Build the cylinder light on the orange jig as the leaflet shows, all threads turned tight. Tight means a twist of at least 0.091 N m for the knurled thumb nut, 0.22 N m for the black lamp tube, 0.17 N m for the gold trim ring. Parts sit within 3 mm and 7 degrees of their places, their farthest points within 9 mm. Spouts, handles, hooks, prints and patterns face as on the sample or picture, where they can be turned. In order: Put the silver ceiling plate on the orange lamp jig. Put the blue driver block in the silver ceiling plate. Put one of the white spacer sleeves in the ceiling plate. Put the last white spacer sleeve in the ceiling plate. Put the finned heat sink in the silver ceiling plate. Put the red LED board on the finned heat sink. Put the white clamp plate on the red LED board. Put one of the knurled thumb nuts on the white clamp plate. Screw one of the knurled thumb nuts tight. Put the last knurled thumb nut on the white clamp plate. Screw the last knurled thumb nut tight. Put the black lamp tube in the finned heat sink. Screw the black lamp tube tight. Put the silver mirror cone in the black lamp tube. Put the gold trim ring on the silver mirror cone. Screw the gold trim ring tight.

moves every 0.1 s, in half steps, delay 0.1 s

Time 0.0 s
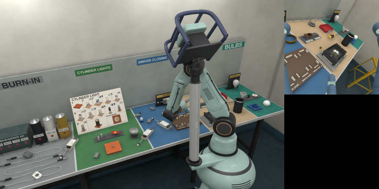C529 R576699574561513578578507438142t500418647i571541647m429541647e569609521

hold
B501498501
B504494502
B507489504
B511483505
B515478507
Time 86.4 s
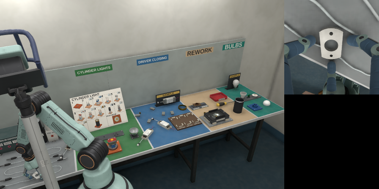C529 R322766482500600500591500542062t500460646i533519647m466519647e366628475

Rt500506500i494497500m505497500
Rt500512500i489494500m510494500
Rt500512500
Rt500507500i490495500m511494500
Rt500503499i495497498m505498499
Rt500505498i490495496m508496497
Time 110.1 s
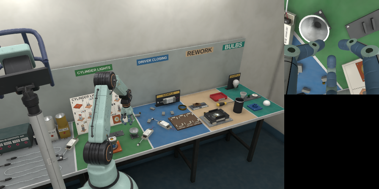C529 R466740575500600500423500563028t500478647i519511647m481511647e449619512

B501480500
B501478500
B501476500
B501474499
B501472499
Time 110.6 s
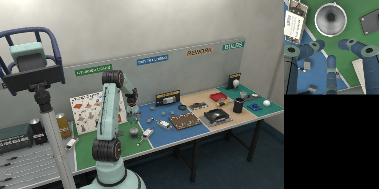C529 R478740579500600500423500563028t500478646i519511647m481511647e461619516

B501471500
B501469500
B501468500
B501467499
B501466499
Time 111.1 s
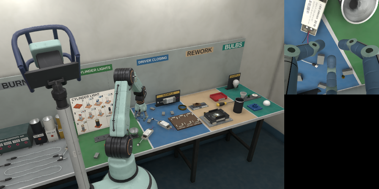C529 R494740585500600500423500564028t500478646i519511647m481511647e477619522

B501465499
B502463500
B502462500
B501461499
B501461499
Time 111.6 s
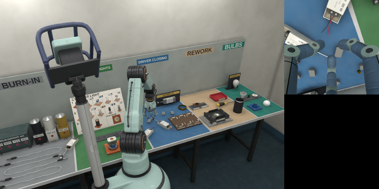C529 R515740593500600500423500564028t500478646i519511647m481511647e496619529

B501461499
B502460500
B502460500
B502459499
B501460499
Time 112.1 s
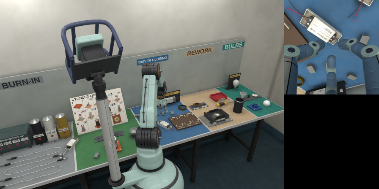C529 R536740600500600500423500564028t500478646i519511647m481511647e517619537

B501460499
B501460500
B501460500
B502460499
B502461499
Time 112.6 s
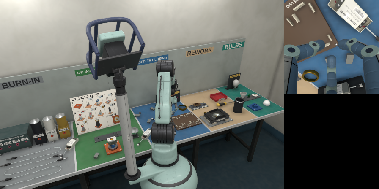C529 R554740607500600500423500564028t500478646i519511647m481511647e538619544

B501462499
B501463500
B501463500
B502463499
B502464499
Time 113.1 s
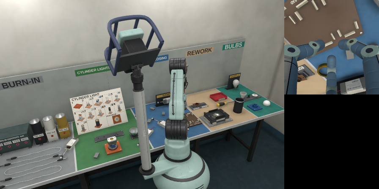C529 R574740614500600500423500564028t500478646i519511647m481511647e557619551

B501465499
B501467500
B501468500
B501469500
B501471499
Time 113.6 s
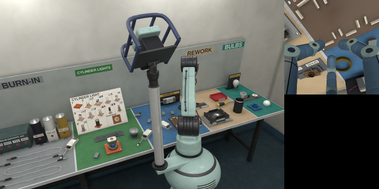C529 R592740620500600500423500564028t500478646i519511647m481511647e574619557

B501472499
B501474499
B501475500
B501477500
B501479500
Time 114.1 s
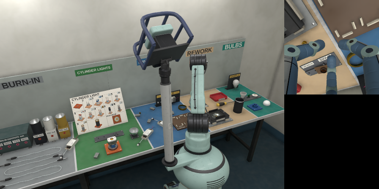C529 R606740625500600500424500565028t500478646i519511647m481511647e588619562

B500481500
B500483500
B501485499
B501487499
B500488500
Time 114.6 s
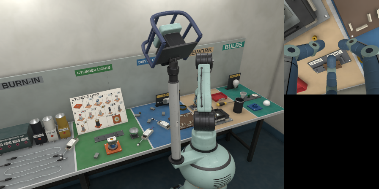C529 R615740628500600500424500565028t500478646i519511647m481511647e596619565

B500490500
B500493500
B500495500
hold
hold
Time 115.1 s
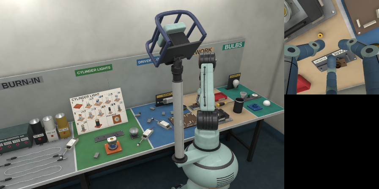C529 R619740630500600500424500565028t500478646i519511647m481511647e600619566

hold
R514508502500492500500
R530518505500480500500
R538534508500466500500
R538550508500454500500
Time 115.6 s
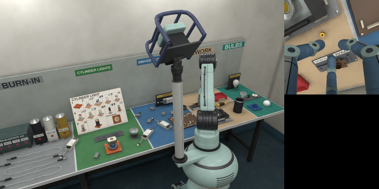C529 R623743630500600500417500556028t500478646i519511647m481511647e603623569

R530554505500454500500
R521550502500460500500
R512538501500470500500
R505528502500480500500
R501516502501490497500
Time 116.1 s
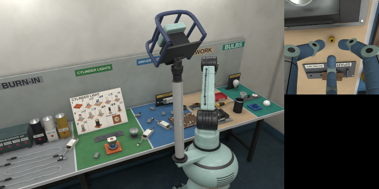C529 R629755631499600500403499523028t500478646i519511647m481511647e607630575

hold
R499498498500500500500
hold
hold
R497514504
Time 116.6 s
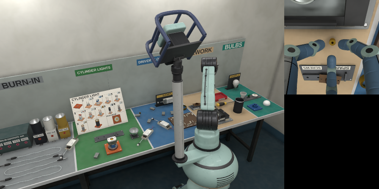C529 R629756631500600500402500521028t500478646i519511647m481511647e607630575

R495530507
R496534506
R499530503
R499528498
R499522498
